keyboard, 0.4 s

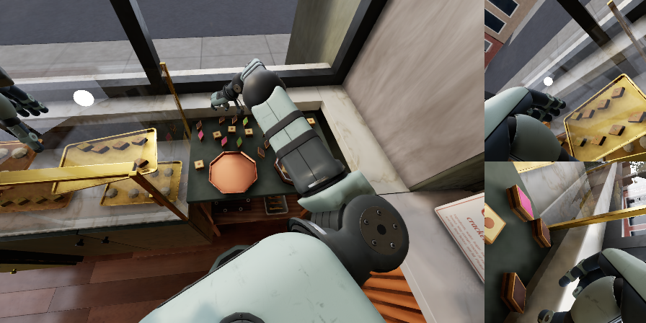R -95 538 608, 2 93 38, -100 0 5, 21, tips 13 16 104, 13 63 105, 5 37 63, -9 34 56. L -352 223 208, 0 100 0, 50 0 -87, 81, tips 13 10 103, 18 -89 104, 3 -89 105, -11 -90 102. Base. Head -30 58. Camera 615, 0 85 53, 100 0 0

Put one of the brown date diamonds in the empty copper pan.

R> a2 f3 q1 x1 L> s1
